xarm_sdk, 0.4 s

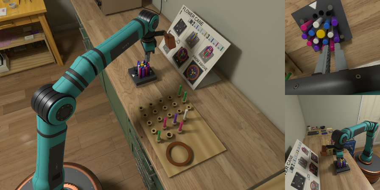R 678 477 123, 0 0 -100, 0 100 0, 11. Camera 444 -363 861, 15 62 -77, 97 -24 0
arm.set_servo_cartesian([678.5, 476.8, 123.3, -179.9, 0.0, -179.9])
arm.set_gripper_position(83)

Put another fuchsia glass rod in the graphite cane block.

arm.set_servo_cartesian([679.4, 476.9, 115.3, -180.0, 0.1, -179.9])
arm.set_gripper_position(0)
